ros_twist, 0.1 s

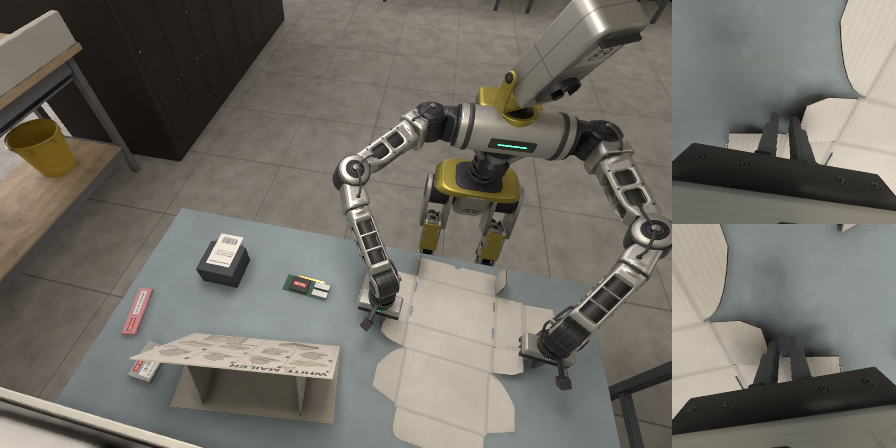R 514 -279 23, 0 0 -100, -10 -100 0, 15. L 554 136 22, -1 0 -100, -9 -100 0, 15. Base. Camera 939 -297 1008, -59 -14 -79, -21 98 -1

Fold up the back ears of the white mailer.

right_twist: {linear: {x: 0.010, y: 0.072, z: 0.109}, angular: {x: 0.00, y: 0.00, z: 0.00}}
right_gripper: {position: 0.016}
left_twist: {linear: {x: -0.004, y: -0.071, z: 0.108}, angular: {x: 0.00, y: 0.00, z: 0.00}}
left_gripper: {position: 0.016}
cmd_vel: {linear: {x: 0.000, y: 0.000}, angular: {z: 0.00}}
